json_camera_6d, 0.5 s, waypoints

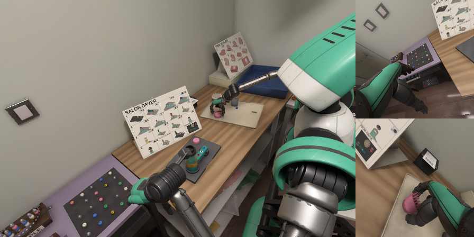R 278 -37 1275, 15 79 59, -77 -28 57, 60, tips 15 10 124, 24 84 125, 6 84 126, -10 40 66, -21 39 59. L -73 254 557, 15 79 59, 84 21 -49, 96, tips 15 12 123, 21 -106 124, 4 -106 125, -13 -107 122, -28 -104 102. Base. Camera 799, -15 -79 -59
{"right": {"position": [0.278, -0.037, 1.275], "rotation": [-0.620, 0.541, -0.568, -0.770, -0.284, 0.571], "gripper": 0.060, "thumb": [0.015, 0.010, 0.124], "index": [0.024, 0.084, 0.125], "middle": [0.006, 0.084, 0.126], "ring": [-0.010, 0.040, 0.066], "little": [-0.021, 0.039, 0.059]}, "left": {"position": [-0.073, 0.254, 0.557], "rotation": [0.516, -0.573, 0.637, 0.844, 0.213, -0.492], "gripper": 0.096, "thumb": [0.015, 0.012, 0.123], "index": [0.021, -0.106, 0.124], "middle": [0.004, -0.106, 0.125], "ring": [-0.013, -0.107, 0.122], "little": [-0.028, -0.104, 0.102]}, "base": [0.000, 0.000, 0.000]}

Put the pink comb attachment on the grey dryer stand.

{"right": {"position": [0.278, -0.032, 1.278], "rotation": [-0.621, 0.541, -0.568, -0.771, -0.286, 0.570], "gripper": 0.049, "thumb": [0.015, 0.015, 0.124], "index": [0.024, 0.079, 0.125], "middle": [0.006, 0.079, 0.126], "ring": [-0.010, 0.040, 0.066], "little": [-0.021, 0.039, 0.060]}, "left": {"position": [-0.073, 0.254, 0.557], "rotation": [0.516, -0.573, 0.637, 0.844, 0.213, -0.492], "gripper": 0.096, "thumb": [0.015, 0.012, 0.123], "index": [0.021, -0.106, 0.124], "middle": [0.004, -0.106, 0.125], "ring": [-0.013, -0.107, 0.122], "little": [-0.028, -0.104, 0.102]}, "base": [0.000, 0.000, 0.000]}
